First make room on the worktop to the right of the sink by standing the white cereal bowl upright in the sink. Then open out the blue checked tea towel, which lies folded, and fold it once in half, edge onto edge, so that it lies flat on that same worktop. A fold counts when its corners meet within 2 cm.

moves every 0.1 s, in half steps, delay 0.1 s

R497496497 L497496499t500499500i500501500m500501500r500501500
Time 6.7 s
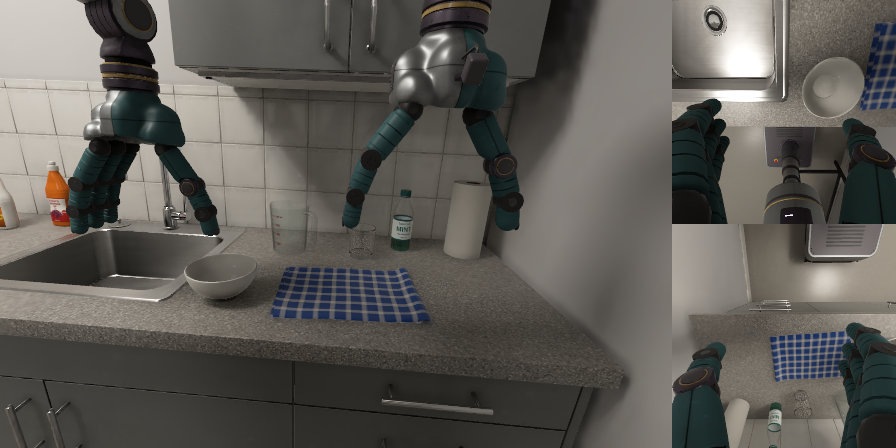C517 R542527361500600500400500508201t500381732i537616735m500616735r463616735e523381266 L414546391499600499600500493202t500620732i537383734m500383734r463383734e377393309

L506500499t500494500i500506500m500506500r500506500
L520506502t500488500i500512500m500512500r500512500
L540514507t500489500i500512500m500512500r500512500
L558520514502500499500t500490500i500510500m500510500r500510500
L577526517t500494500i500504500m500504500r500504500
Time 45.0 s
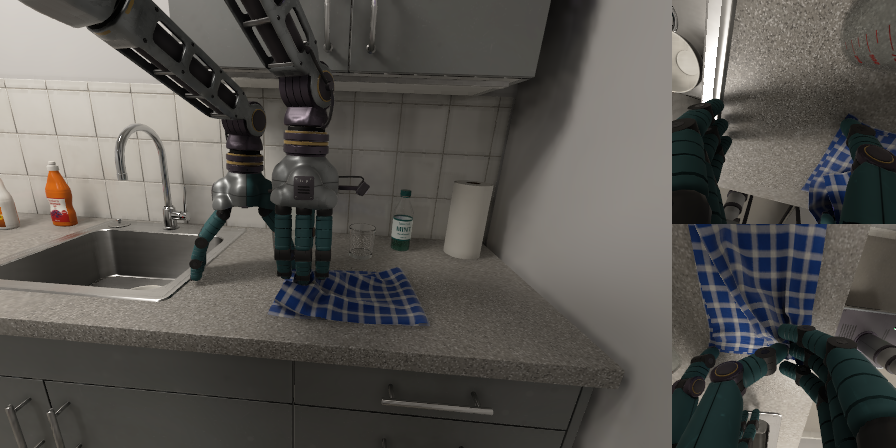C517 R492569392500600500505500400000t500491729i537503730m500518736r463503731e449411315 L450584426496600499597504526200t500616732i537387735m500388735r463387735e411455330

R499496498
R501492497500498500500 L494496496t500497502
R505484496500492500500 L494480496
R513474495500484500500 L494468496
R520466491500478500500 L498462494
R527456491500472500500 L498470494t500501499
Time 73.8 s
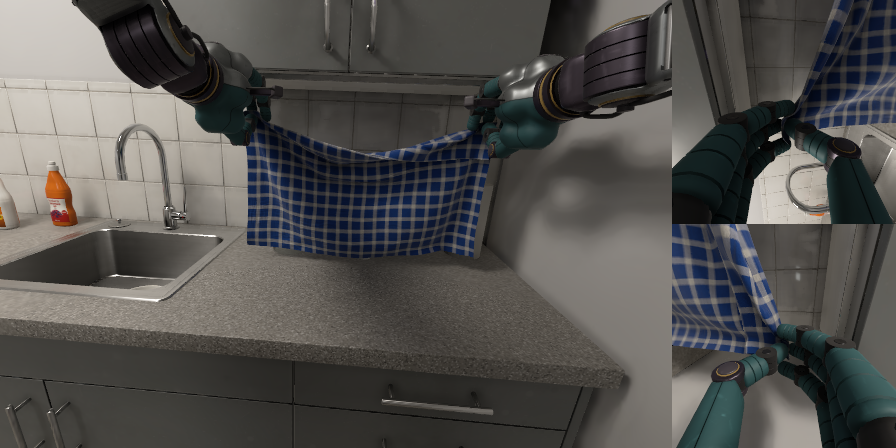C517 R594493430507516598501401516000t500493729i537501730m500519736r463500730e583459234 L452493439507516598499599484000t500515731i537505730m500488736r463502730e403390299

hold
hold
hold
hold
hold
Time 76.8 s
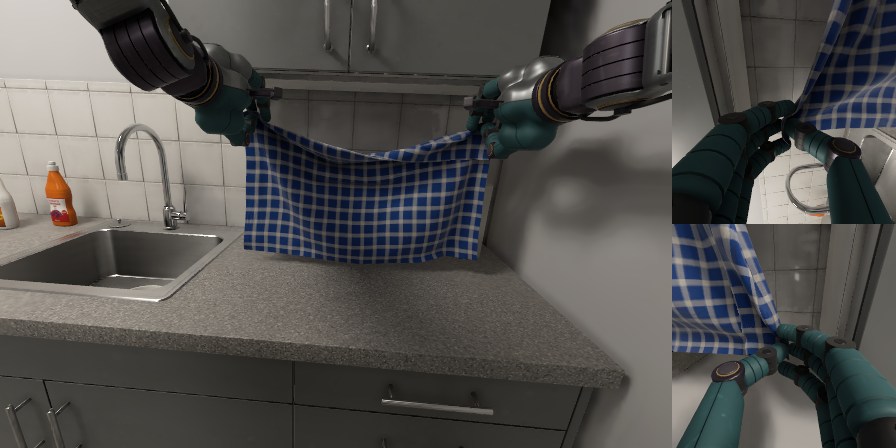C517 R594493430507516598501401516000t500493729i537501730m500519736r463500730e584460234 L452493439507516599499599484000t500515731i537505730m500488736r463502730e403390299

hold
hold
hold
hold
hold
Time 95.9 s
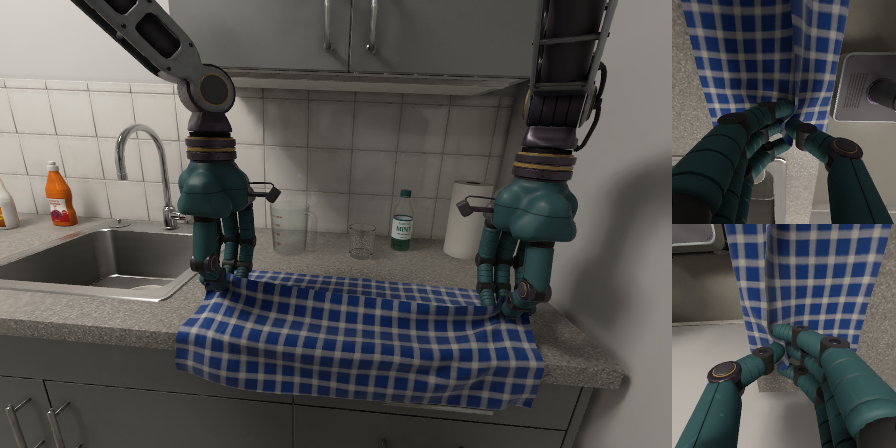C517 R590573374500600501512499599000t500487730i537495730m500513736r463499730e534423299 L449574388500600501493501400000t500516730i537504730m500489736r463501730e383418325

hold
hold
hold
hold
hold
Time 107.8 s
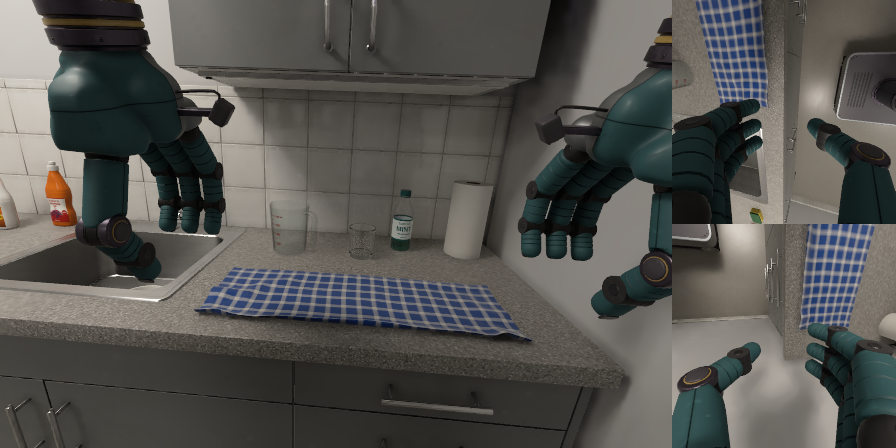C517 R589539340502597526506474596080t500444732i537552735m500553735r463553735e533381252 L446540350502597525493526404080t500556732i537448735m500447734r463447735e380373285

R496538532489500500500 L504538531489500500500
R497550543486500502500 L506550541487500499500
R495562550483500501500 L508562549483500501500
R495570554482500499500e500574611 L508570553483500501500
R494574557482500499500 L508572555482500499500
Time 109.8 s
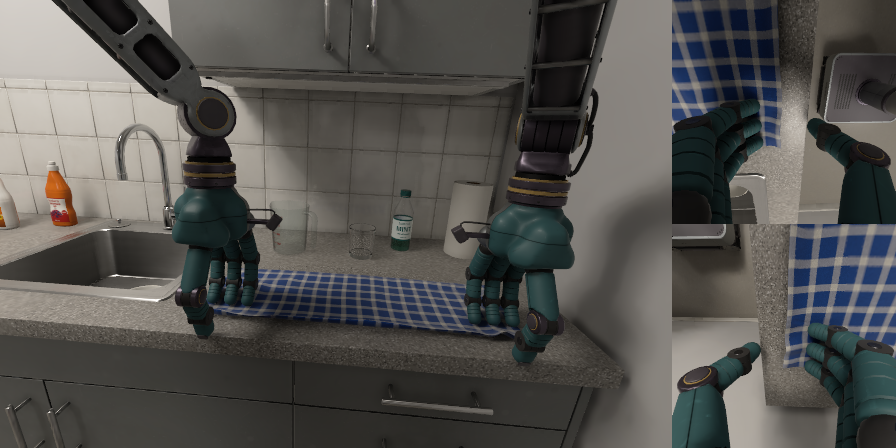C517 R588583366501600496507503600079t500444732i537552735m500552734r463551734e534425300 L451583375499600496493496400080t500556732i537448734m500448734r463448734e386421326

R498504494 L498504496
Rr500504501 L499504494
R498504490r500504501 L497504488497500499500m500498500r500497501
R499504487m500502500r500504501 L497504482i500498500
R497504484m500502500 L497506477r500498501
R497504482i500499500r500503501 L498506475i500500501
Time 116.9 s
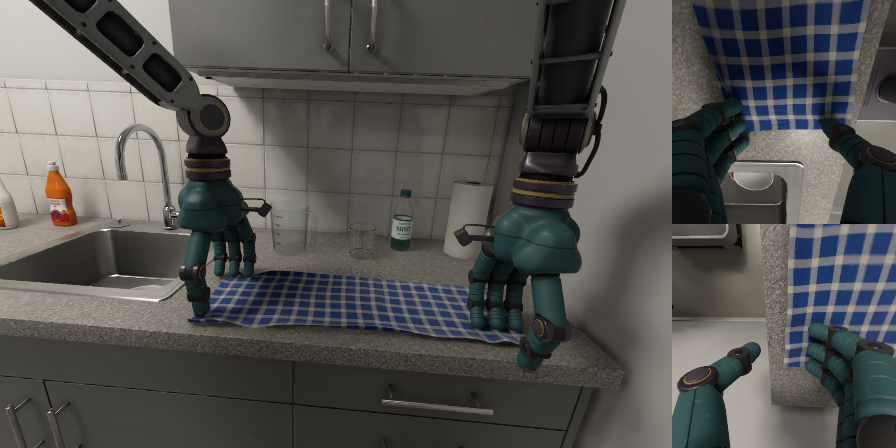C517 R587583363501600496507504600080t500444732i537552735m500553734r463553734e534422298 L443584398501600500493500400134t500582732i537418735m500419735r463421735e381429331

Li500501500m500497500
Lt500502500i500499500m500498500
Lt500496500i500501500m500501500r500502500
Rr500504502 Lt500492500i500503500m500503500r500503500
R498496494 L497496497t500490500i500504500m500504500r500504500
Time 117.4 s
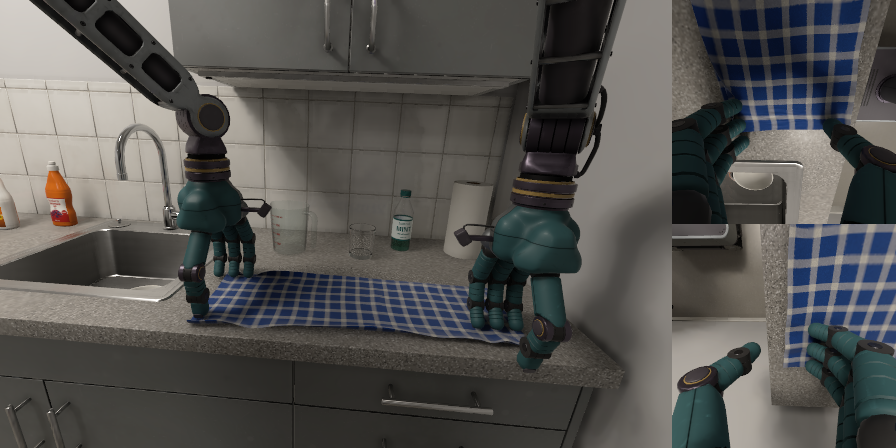C517 R587583363501600496507504600080t500444732i537552735m500553734r463553734e534422298 L443584398501600500493500400135t500582732i537419734m500419735r463423735e381429331

R498484494 L497482499m500504500
R498468496r500503501 L497462499t500496500
R498450496 L497444499
R497438493r500498499 L498434494t500507500i500499500m500498500r500496500
R495436489r500497499 L498434486
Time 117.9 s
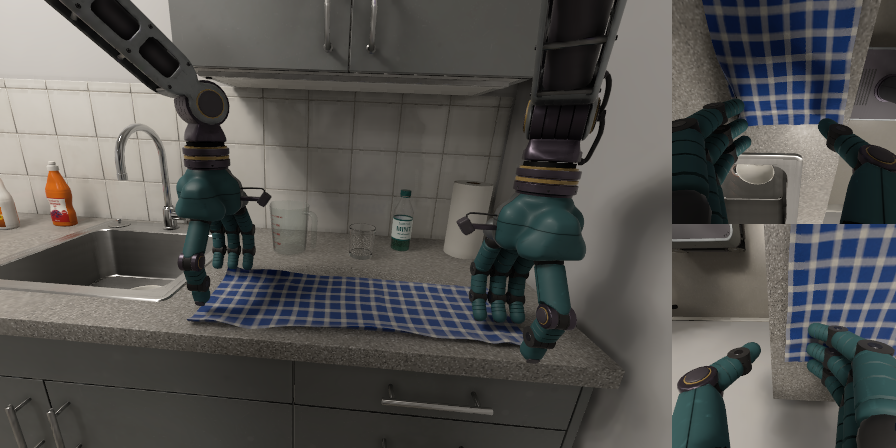C517 R587575362500600495507505600080t500444732i537552735m500552735r463556736e533417296 L442575398501600501493501400125t500576732i537421734m500423735r463425735e380423328

R496438484503500501500r500497499 L501436471503500501500
R498452481504500500500r500498499 L500452465504500500500
L501474476
R497492493
hold
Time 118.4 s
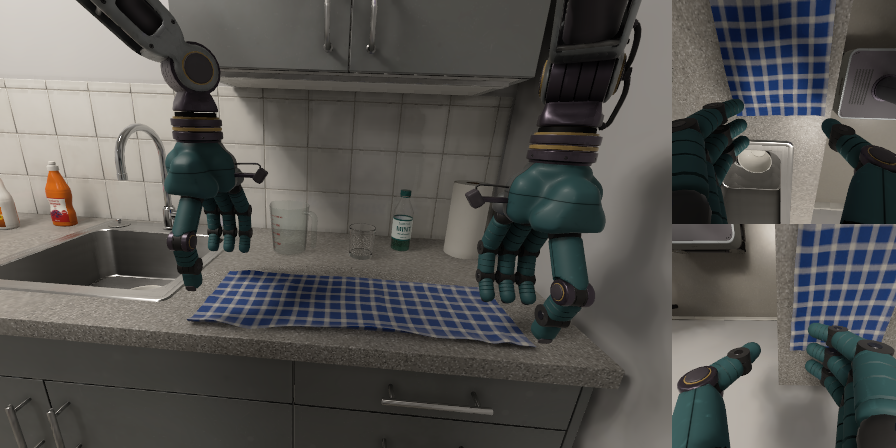C517 R587566359500600498507502600080t500444732i537552735m500552735r463553735e533410291 L443566393501600504493504400132t500582732i537421734m500421735r463421735e379413323

hold
L497496497
hold
R497492493502500499500 L499492492
R497486488504500500500 L498486481502500499500
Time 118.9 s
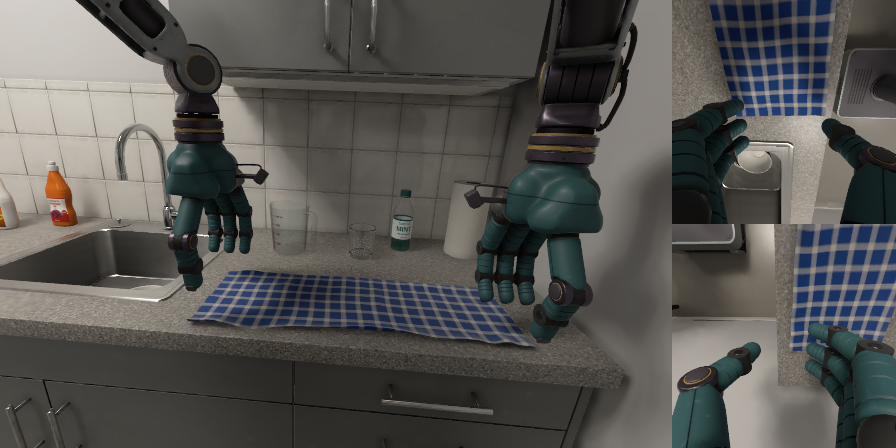C517 R587566359500600497507503600080t500444732i537552735m500552735r463553735e533410291 L443566393501600503493503400132t500582732i537421734m500421735r463421735e379413324

R496474480506500499500 L500476463504500500500
R496460469508500499500 L499462442508500499500
R495450458513500499500 L500450424511500500500
R496442450515500500500 L499442411511500500500
R496436445515500500500 L501438402511500500500
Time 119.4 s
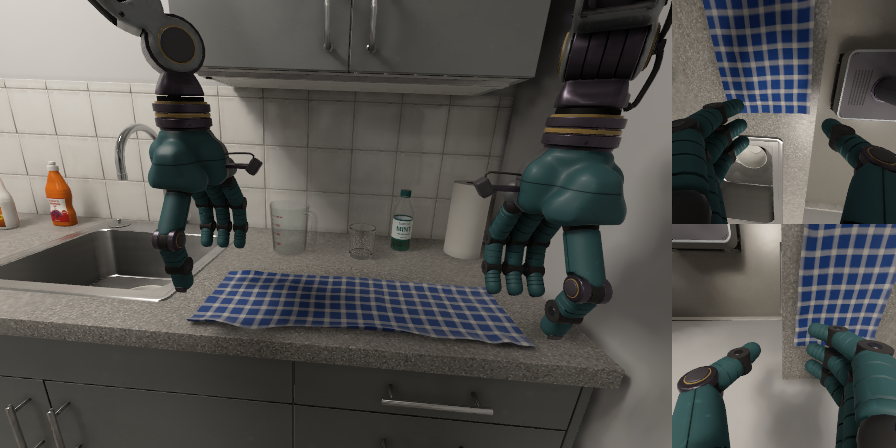C517 R587557352501600507507493600080t500444732i537552735m500552735r463553735e533397278 L443557379501599511493511401132t500582732i537421734m500421735r463421735e378397312

R495436448516500502500 L503436401509500501500
R492440451515500500500 L499440407509500501500e501434432
R495448457512500502500 L500448419507500501500
R494458466509500501500 L499460435503500503500
R497470477505500502500m500501500 L501472456501500502500
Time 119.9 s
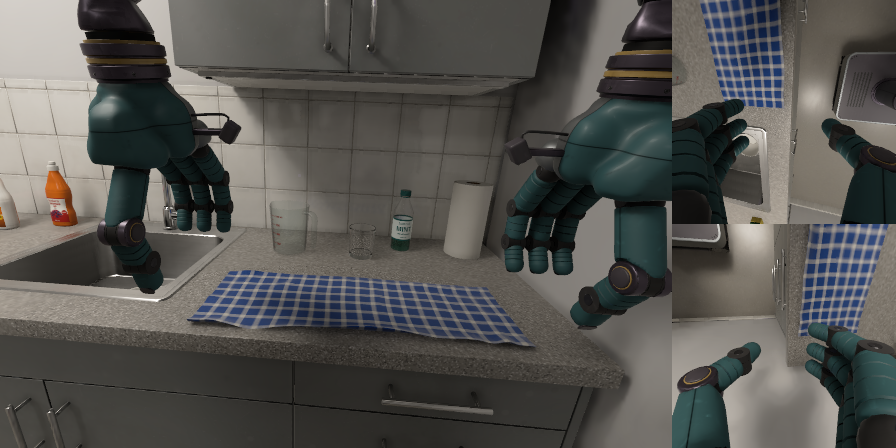C517 R586544341502598520506480598080t500444732i537552735m500552735r463553735e532383259 L444544358503598521494521402132t500582732i537421734m500421735r463421735e378378293

R498482486503500501500 L499482472499500503500
R499490492
hold
hold
hold
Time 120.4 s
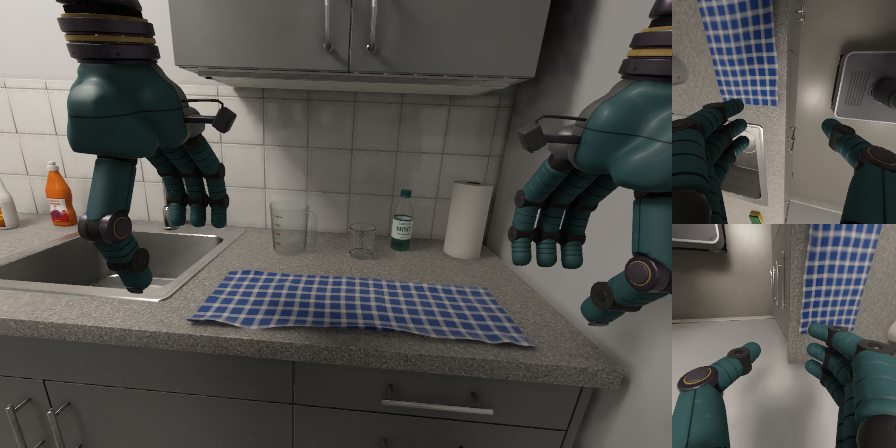C517 R586542339502598521506479598080t500444732i537552735m500553735r463553735e531382256 L444542354501598521494521402132t500582732i537421734m500421735r463421735e378376290

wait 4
R497496499
hold
hold
L498496496
hold
hold
hold
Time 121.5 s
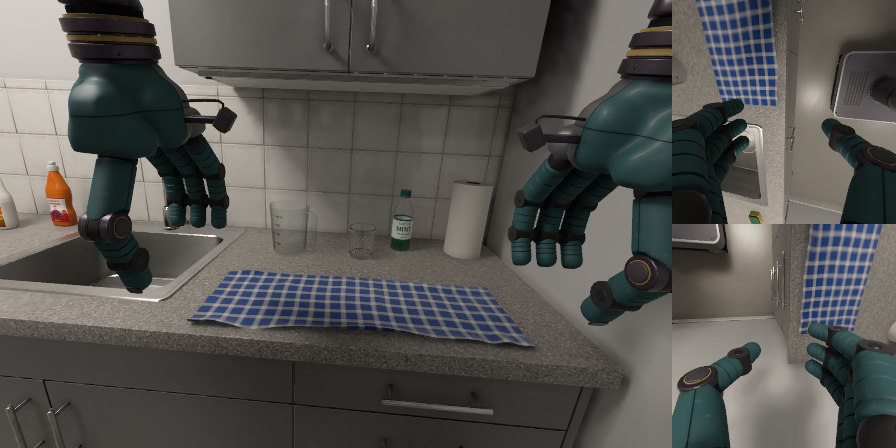C517 R586542339502598521506479598080t500444732i537552735m500553735r463553735e531382256 L444542354501598521494521402132t500582732i537421734m500421735r463421735e378376290

hold
hold
hold
hold
hold
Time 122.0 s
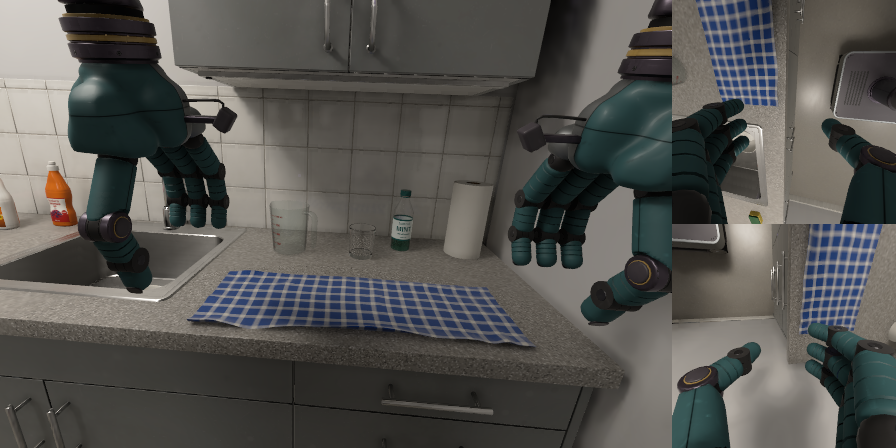C517 R586542339502598521506479598080t500444732i537552735m500553735r463553735e531382256 L444542354501598521494521402132t500582732i537421734m500421735r463421735e378376290

done
